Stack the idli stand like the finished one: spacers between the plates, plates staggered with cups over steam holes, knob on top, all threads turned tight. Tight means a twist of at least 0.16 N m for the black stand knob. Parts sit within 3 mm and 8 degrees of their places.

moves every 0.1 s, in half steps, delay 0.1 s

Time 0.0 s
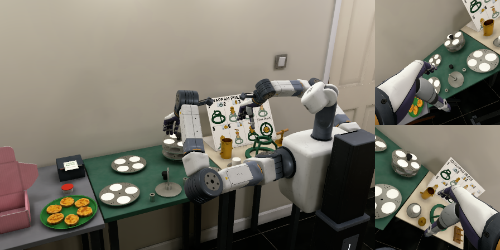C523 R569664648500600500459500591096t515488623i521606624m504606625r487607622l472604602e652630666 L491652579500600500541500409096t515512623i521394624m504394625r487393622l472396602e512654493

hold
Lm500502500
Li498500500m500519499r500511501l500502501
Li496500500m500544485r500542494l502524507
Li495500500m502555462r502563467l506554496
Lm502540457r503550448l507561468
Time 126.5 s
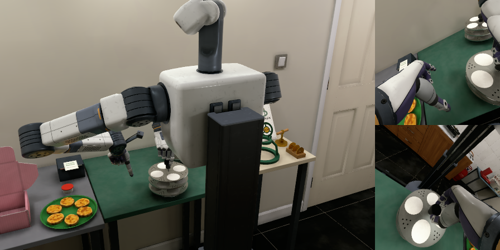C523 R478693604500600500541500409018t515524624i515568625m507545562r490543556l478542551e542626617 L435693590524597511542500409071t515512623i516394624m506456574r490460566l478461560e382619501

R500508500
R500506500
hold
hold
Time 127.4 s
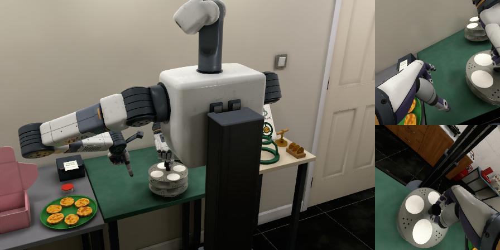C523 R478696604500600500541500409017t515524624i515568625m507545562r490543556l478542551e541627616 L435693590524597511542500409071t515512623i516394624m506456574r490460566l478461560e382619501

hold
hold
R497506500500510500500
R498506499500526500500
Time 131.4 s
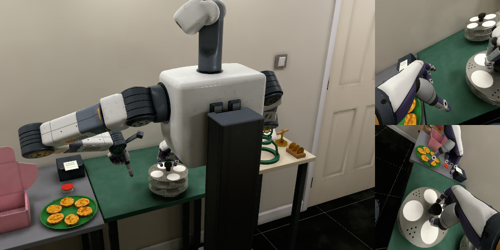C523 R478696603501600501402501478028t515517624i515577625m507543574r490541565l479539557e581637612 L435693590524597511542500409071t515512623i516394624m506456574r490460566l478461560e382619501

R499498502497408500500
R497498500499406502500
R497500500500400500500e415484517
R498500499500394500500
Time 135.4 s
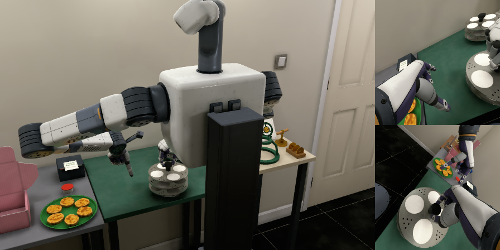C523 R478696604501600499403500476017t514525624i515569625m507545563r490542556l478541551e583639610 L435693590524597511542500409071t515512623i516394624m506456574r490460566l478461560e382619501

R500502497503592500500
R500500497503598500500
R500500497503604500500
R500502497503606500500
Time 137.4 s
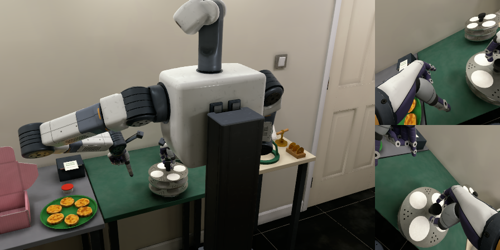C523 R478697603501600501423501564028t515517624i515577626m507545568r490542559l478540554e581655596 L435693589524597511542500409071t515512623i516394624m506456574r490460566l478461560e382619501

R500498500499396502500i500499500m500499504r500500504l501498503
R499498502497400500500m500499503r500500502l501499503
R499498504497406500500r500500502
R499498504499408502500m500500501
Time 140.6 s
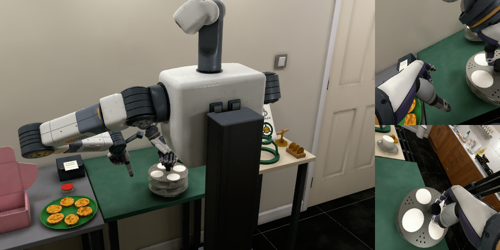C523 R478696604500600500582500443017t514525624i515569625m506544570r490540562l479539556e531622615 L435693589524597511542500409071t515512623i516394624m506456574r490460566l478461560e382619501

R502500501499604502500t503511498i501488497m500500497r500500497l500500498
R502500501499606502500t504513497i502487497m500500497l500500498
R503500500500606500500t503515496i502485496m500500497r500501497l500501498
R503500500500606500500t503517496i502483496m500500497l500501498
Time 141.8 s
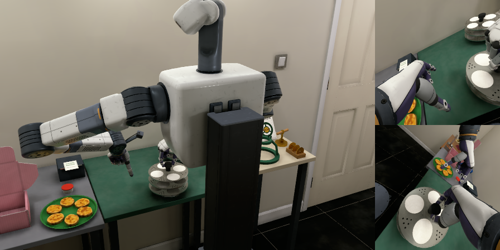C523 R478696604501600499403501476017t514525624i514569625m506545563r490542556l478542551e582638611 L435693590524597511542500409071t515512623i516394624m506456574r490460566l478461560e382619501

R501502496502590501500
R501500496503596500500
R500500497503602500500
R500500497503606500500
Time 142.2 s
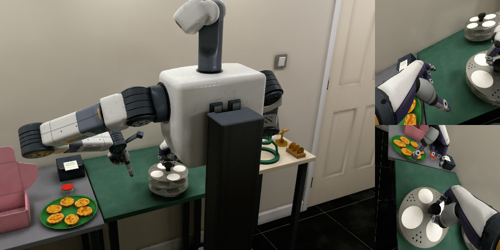C523 R478696604500600499410501545017t515525624i514569625m506545563r490542556l478542551e582653597 L435693590524597511542500409071t515512623i516394624m506456574r490460566l478461560e382619501

R500500497501606498500
R498500496501606498500e418556427
R498500496501594498500
R498500499503558497500
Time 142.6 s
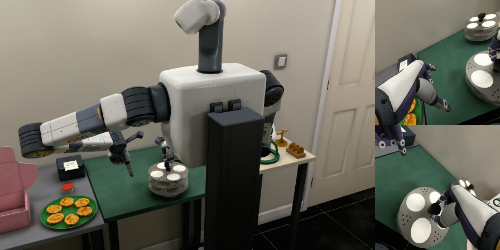C523 R478696604499600499460501591017t515525624i514569625m506545563r490542556l478542551e571663585 L435693589523597511542500409071t515512623i516394624m506456574r490460566l478461560e382619501

hold
R498500499
hold
R498500499t502513497i502487497
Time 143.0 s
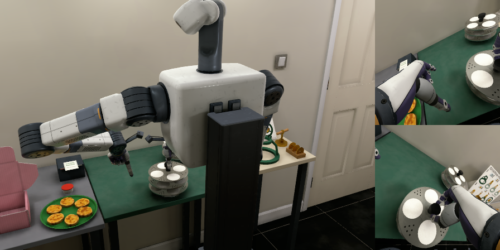C523 R478696604500600500484500599017t515525624i514569625m506545563r490542556l478542551e564666580 L435693589524597511542500409071t515512623i516394624m506456574r490460566l478461560e382619501

R498500499500496500500t501504499i501496499
R498500499500488500500t500499500i500501500
R498500499500470500500t500497500i500503500
R500500500500448500500t500495500i500505500m500500501r500500501
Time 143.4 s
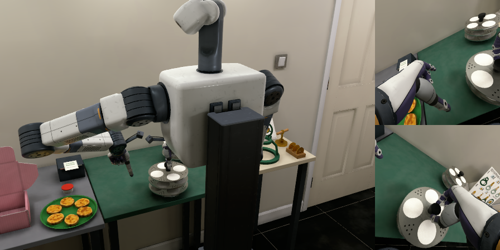C523 R478696604500600500480500598019t515524624i514570625m506545563r490542556l478542551e565666581 L435693589524597511542500409071t515512623i516394624m506456574r490460566l478461560e382619501

R500500500499422502500t500493500i501506500m500499505r500498503l500500503e567464557
R502500501499402502500t500495500m500498507r500498506l501498505
R502500501500392500500i500501500m500498507r500499504l500499503
R502498501499392502500m500500506r500500503l500498504
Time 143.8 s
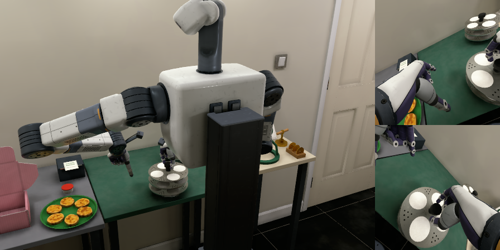C523 R478697604501600500425501566028t515517624i515577626m506543568r490540561l479541555e580655596 L435693589524597511542500409071t515512623i516394624m506456574r490460566l478461560e382619501

R500498500499396502500m500501504r500500502l500499504e530416578
R499498502499400502500m500501503l501499503
R500498503499408502500r500500502
R499498504499412502500r500500502l500500501
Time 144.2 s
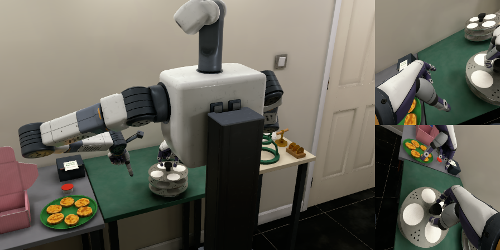C523 R478697603501600501400501495028t515517624i515576626m506544574r490540563l479539559e583638611 L435693589524597511542500409071t515512623i516394624m506456574r490460566l478461560e382619501

R500498503499412502500r500500502l500500501
R499498502497410500500r500500502
R497500500498406499500
R498500499500400500500
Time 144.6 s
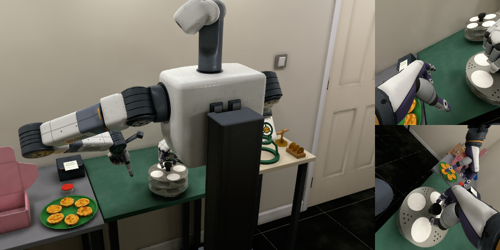C523 R478697604500600500425500434028t515517624i515576626m506544574r490540566l479539560e571632617 L435693590523597511542500409071t515512623i516394624m506456574r490460566l478461560e382619501

R498500499500394500500
R500500500500392500500e395482505
R500498500500392500500
R499498502500392500500e397472494
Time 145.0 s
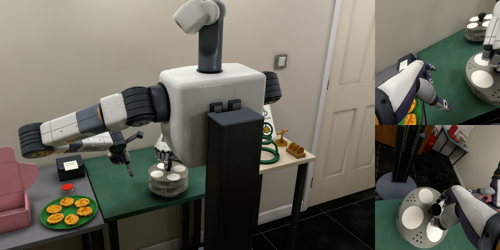C523 R478697604499600500494500400028t515517624i515576626m506544574r490540566l479539560e551629618 L435693590523597511542500409071t515512623i516394624m506456574r490460566l478461560e382619501

R500500500501392498500e400466491
R500500500501392498500
R500500500501392498500
R500500500501392498500e438474484
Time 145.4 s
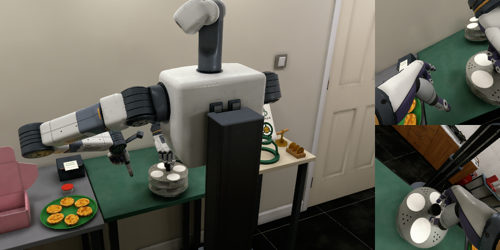C523 R478696604499600499560500420028t515517624i515576626m506544574r490540566l479539560e536624616 L435693590524597511542500409071t515512623i516394624m506456574r490460566l478461560e382619501

R500500503503392500500
R500500503503392500500
R500502500501404498500
R500500500500440500500
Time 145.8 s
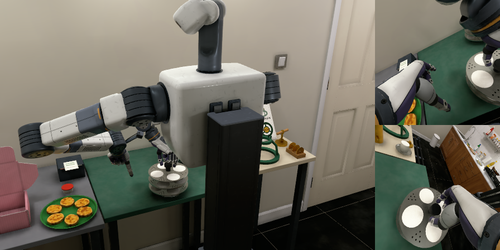C523 R478696604500600500600500497028t515517624i515576626m506544574r490540566l479539560e525618613 L435693589524597511542500409071t515512623i516394624m506456574r490460566l478461560e382619501

hold
R500500500
hold
Rt500507500i500492500
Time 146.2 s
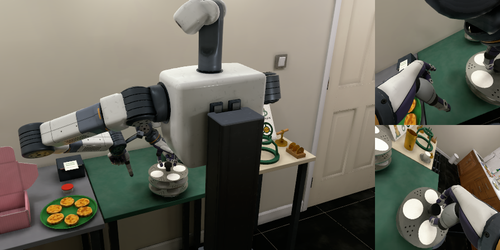C523 R478696604500600500599500514028t515517624i515576626m506544574r490540566l479539560e525617614 L435693590524597511542500409071t515512623i516394624m506456574r490460566l478461560e382619501

R498500499501502498500t500512500i500488500
R500500500501506498500t500508501i500495500
R500500500500512500500t500503500i501495499r500500499l500500499
R500502500500520500500t501510497i502488496m500500497r500500497l500500497
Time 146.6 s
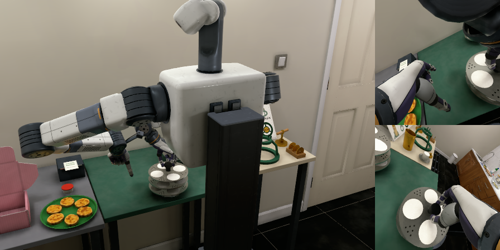C523 R478696604500600500599500511019t514523625i514570626m507544574r490540566l479539560e525618613 L435693589524597511542500409071t515512623i516394624m506456574r490460566l478461560e382619501

R500502500500540500500t502517495i503481494l501500497
R500500500500560500500m500500497r500500497
R500500500500582500500t503518495i502482495m500500497r500500497l501501498
R500500500500598500500m500500497l501500498
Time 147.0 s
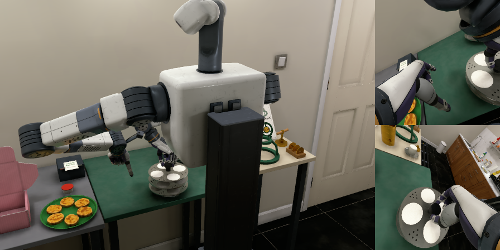C523 R478697604500600500597500476017t514524624i516568625m507544571r491540562l479539557e527622613 L435693589524597511542500409071t515512623i516394624m506456574r490460566l478461560e382619501

R502500501499604502500m500500497r500500497l500500498
R502500501499604502500m500500497l500500498e561520518
R501500498500604500500m500500497r499500497l500500498
R500500500500604500500
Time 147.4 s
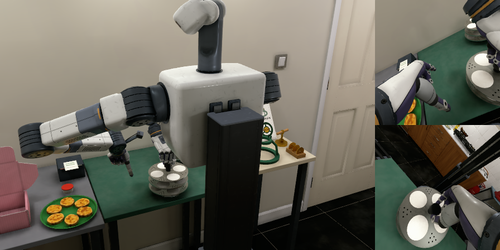C523 R478697604500600500552500415017t514524624i515568625m507544567r491540559l479540554e540627616 L435693589524597511542500409071t515512623i516394624m506456574r490460566l478461560e382619501

R502500501502606501500t504518495m500500497r500501498l500501498
R503500500502604501500e600516509
R503500500500604500500
R503500500500604500500m500501499r499501499l500501499
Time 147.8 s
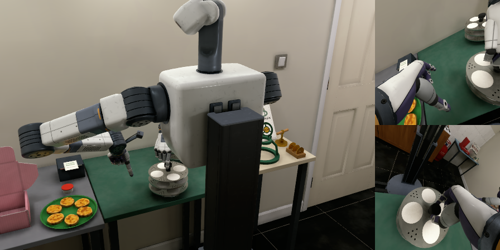C523 R478697604501600500485500401017t514524624i515568625m507544564r490541557l479540552e555631617 L434693590524597511542500409071t515512623i516394624m506456574r490460566l478461560e382619501

R503500500502602501500
R501500498502602501500
R503500497502596501500t504517496r500502499e573530470
R503500497502590501500e559544458
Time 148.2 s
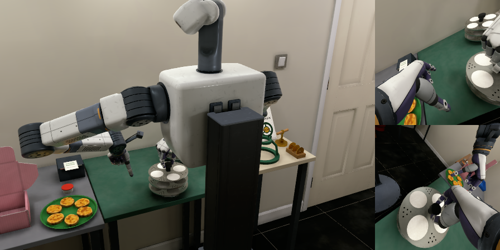C523 R478697604501600500420501440017t514525624i515568625m507545563r490541556l478541551e574633616 L435693589524597511542500409071t515512623i516394624m506456574r490460566l478461560e382619501

R503500497502588501500
R503500497502588501500
R501500496503592500500
R501500496503598500500
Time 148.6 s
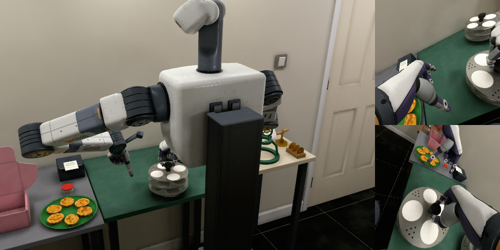C523 R478697604500600499401501512017t515525624i514569625m507545563r490543556l478541551e584646603 L434693590524597511542500409071t515512623i516394624m506456574r490460566l478461560e382619501

R500500497503604500500
R498500496503606500500
R498500496501606498500
R498500496501604498500
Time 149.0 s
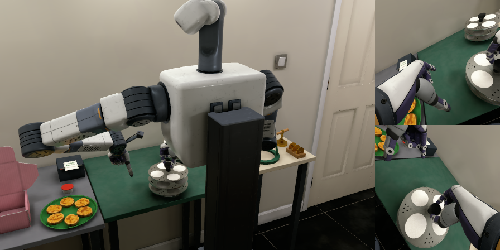C523 R478697604500600499438500578017t515525624i515569625m507545563r490543556l478541551e574662586 L435693589524597511542500409071t515512623i516394624m506456574r490460566l478461560e382619501

R498500496503590497500e417538440
R498500496503550497500
hold
hold
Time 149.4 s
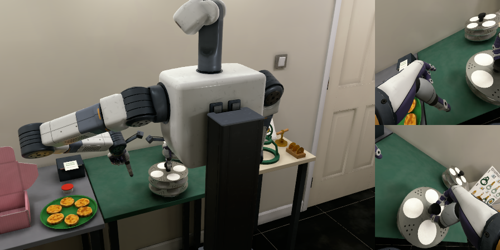C523 R478697604500600500485500599017t515525624i515569625m507545563r490543556l478541551e564667578 L434693589524597511542500409071t515512623i516394624m506456574r490460566l478461560e382619501

R498500499500494500500t502515496i502484496
R498500499500488500500t501506499i501493499
R498500499500472500500t500499500i500501500
R498500499500450500500t499497500i500503500
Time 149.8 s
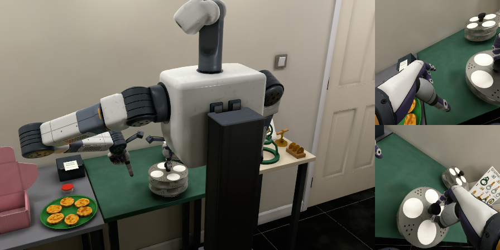C523 R478697604500600500478500598018t516524624i514570625m507545563r490543556l478541551e566666580 L435693590524597511542500409071t515512623i516394624m506456574r490460566l478461560e382619501

R498500499500424500500t499495500i500504500e564466554
R500500500500404500500t499494500i500505500m500499504r500498504l500500502
R502500501500394500500i501504500m500498507l500499503
R502498501499392502500m500498507r500498507l501498506
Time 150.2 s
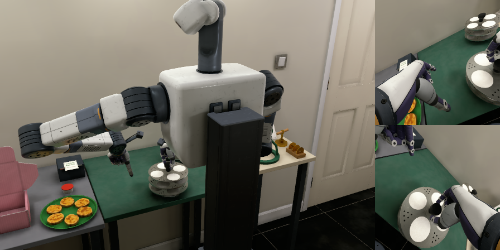C523 R478697603501600500426501567026t515519624i514575625m507544565r490542558l478541552e580656593 L435693589524597511542500409071t515512623i516394624m506456574r490460566l478461560e382619501

R500498500499396502500m500500506
R499498502499398502500m499501505r500500504l500500503
R500498503499402502500r500500502l500500502
R499498504499408502500r500500502l500500502e472432560
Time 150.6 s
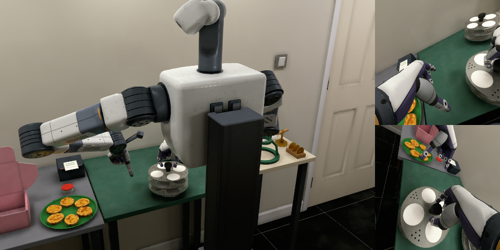C523 R478697603501600501400501496028t514517624i515577625m506543573r490541564l478540557e583641609 L435693589523597511542500409071t515512623i516394624m506456574r490460566l478461560e382619501

R499498502497410500500r500500502
R499498502497408500500
R497500500499404502500
R498500499500398500500
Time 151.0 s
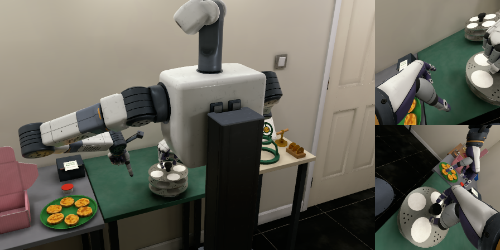C523 R478697604500600500420501440028t514517624i515577625m506544574r490541566l478540559e575634615 L435693590523597511542500409071t515512623i516394624m506456574r490460566l478461560e382619501

R498500499500394500500
R499498502500392500500
R500498500501392498500e392476500
R498500499501390498500e393464499
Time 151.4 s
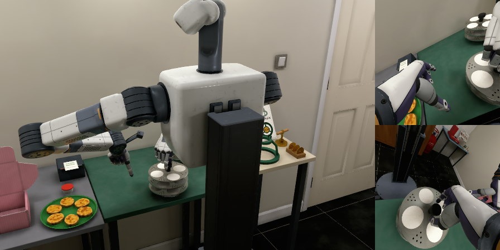C523 R478697604499600500495500400028t514517624i515577625m506544574r490541566l478540559e550630617 L435693590523597511542500409071t515512623i516394624m506456574r490460566l478461560e382619501

R500500500501392498500
R500500500501394498500e415472485
R500500500501392498500
R500500503501392498500
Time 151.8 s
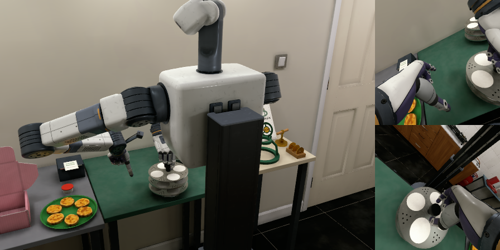C523 R478697603499600499561500421028t514517624i515577625m506544574r490541566l478540559e536625615 L434693590524597511542500409071t515512623i516394624m506456574r490460566l478461560e382619501

R500500503501392498500e454474489
R500500500503394500500
R500500500501406498500
R500500500501446498500
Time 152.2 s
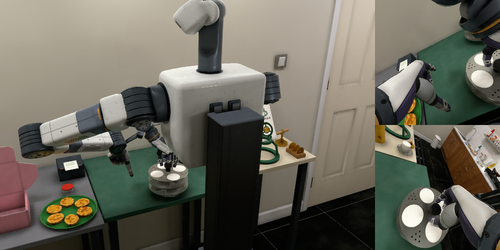C523 R478697604500600500600500499028t514517624i515577625m506544574r490541566l478540559e525618613 L435693589524597511542500409071t515512623i516394624m506456574r490460566l478461560e382619501

R500500500500484500500
R500500500
hold
R500500500500502500500t501508500i500492500
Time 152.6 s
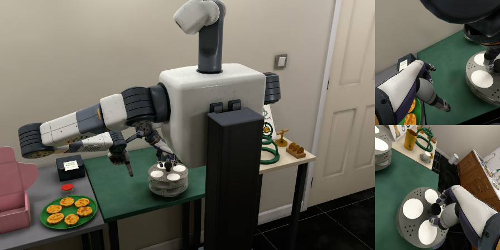C523 R478697604500600500599500515028t514517624i515577625m506544574r490541566l478540559e525618613 L435693590524597511542500409071t515512623i516394624m506456574r490460566l478461560e382619501

R500500500500504500500t501512500i500488500
R500500500500506500500t501502500i500496500
R500500500500512500500t500504499i500495499m500500499r500500499
R500500500500522500500t501511497i501489497m501500497r500500497l501500498
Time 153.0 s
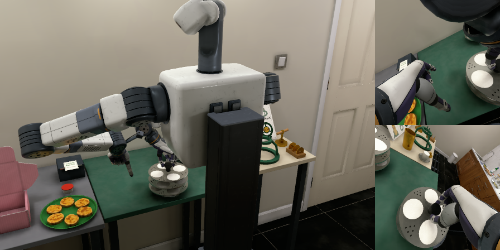C523 R478697604500600500599500512019t515523624i515570626m506544574r490541566l478540559e525618613 L435693589524597511542500409071t515512623i516394624m506456574r490460566l478461560e382619501

R500500500500542500500t501518495i502484495e502498501
R500500500500562500500t502517496m500500497r500500497l501500497
R500500500500584500500t503518496i502483496m500500497r500500497
R500500500499598502500m500500497l500500498e536520510
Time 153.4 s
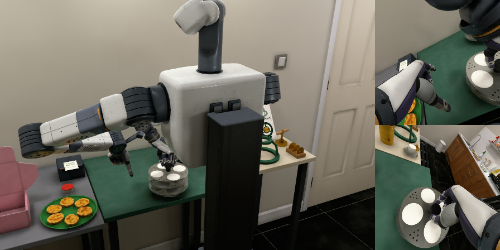C523 R478697604500600500597500474016t514525624i516569625m506544570r490541562l479540556e527621614 L434693589524597511542500409071t515512623i516394624m506456574r490460566l478461560e382619501

R500500500499604502500m500500497r500500497l500500498
R502500501500606500500i502483495m500500497l500500498
R503500500500606500500
R501500498500604500500m500500497r500501497l500501498
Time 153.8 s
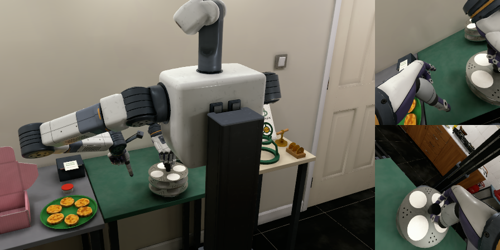C523 R478697604500600500558500418016t515525624i516568625m506544567r490540560l479540554e536624616 L435693590524597511542500409071t515512623i516394624m506456574r490460566l478461560e382619501

R501500498500604500500
R503500500502606501500
R503500500502606501500m500501498r499501499l500501499e604514504
R503500500502604501500
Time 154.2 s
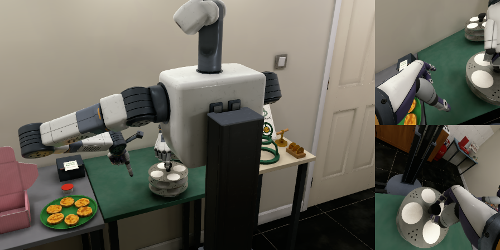C523 R478697604501600500473501404016t514525624i516568625m507544564r490541557l478541552e561630618 L435693590524597511542500409071t515512623i516394624m506456574r490460566l478461560e382619501

R503502500502602501500
R501500498500600503500t504518495r500501499
R501500498500594503500e570534467
R501500498500588500500e557556451
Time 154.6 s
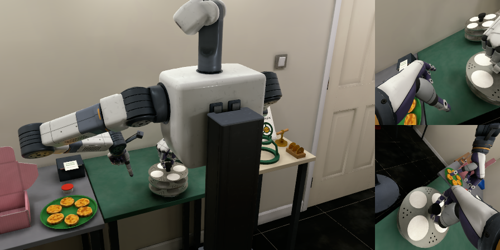C523 R478697604501600500414500449017t514525624i516569625m507545562r490542556l478542551e578634615 L435693590524597511542500409071t515512623i516394624m506456574r490460566l478461560e382619501

R503500497500588500500
R501502496503590500500
R500502497503594500500
R500500497503598500500
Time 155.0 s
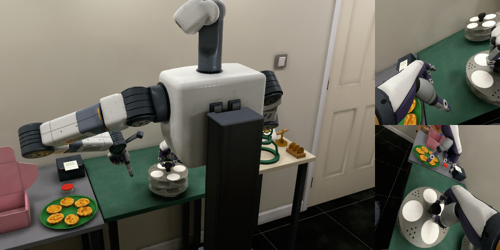C523 R478697604501600499401501514016t515526624i515569625m507545562r490543556l478542551e584646603 L435693590524597511542500409071t515512623i516394624m506456574r490460566l478461560e382619501

R500500497503604500500
R498500499503606500500
R498500499503606500500
R498500499503606497500
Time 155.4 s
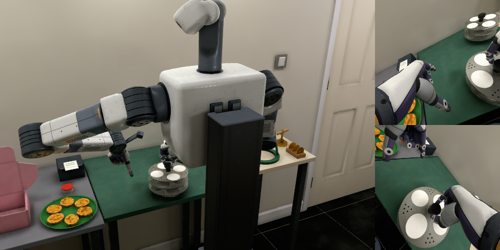C523 R478697604499600499432501573017t515525624i516569625m507545562r490543556l478542551e578659591 L435693589524597511542500409071t515512623i516394624m506456574r490460566l478461560e382619501

R498500499503586497500
R498500499501544498500
R498500499501512498500
hold
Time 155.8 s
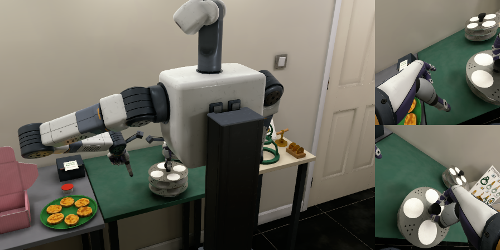C523 R478697604499600499484501599017t515525624i515569625m507545562r490543556l478542551e564667578 L434693589524597511542500409071t515512623i516394624m506456574r490460566l478461560e382619501

hold
R498500499501496498500t502510498i501490498e502496510
R498500499500490500500t500501500i500499500
R500500500500472500500t499498500i500502500
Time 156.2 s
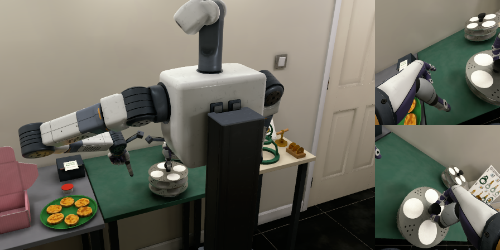C523 R478697604500600500482500598017t515525624i515570625m507545562r490543556l478542551e565666579 L435693589524597511542500409071t515512623i516394624m506456574r490460566l478461560e382619501

R500500500500450500500t499496500i500504500
R500500500500424500500t500493500i501505500m500499502r500499502l500499501
R500500500500404500500t500494500i500505500m500499506r500499504e574448571
R502500501499394502500i500502500m500500507l501498505
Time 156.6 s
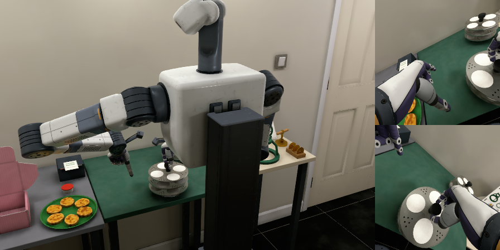C523 R478697603501600500441500581025t515520624i516575626m507544564r490542557l478541552e577660590 L435693589524597511542500409071t515512623i516394624m506456574r490460566l478461560e382619501

R502500501499392502500m500500506r500499506l500500504
R500498500499396502500m500500506l500499503
R499498502499400502500r500499505l500500502
R499498502499404502500r500500502
